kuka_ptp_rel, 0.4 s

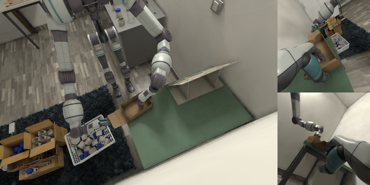R joints 44 21 -11 45 117 -90 -109, 687 -202 730, 12 81 -58, 8 58 81, 46, tips 21 25 154, 30 91 154, 6 91 155. L joints 47 33 -38 94 66 -75 -46, 644 133 786, -2 7 -100, -20 98 8, 55, tips 22 -20 153, 30 -96 155, 6 -96 155. Torso joints 515. Base. Camera 1081 0 1820, -45 9 -89, 36 93 -9

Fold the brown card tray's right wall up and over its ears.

R: PTP_REL {A1 -2.36, A2 3.06, A3 -1.89, A4 16.21, A5 -2.69, A6 4.67, A7 11.87}
R: GRIP(46.3)
R: SET_middle({middle_x -1.0, middle_y -0.4, middle_z -0.1})
L: PTP_REL {A1 -0.02, A2 0.01, A3 0.03, A4 -0.09, A5 0.08, A6 0.03, A7 -0.10}
L: GRIP(60.6)
L: SET_middle({middle_x 0.3, middle_y 1.0, middle_z -0.6})
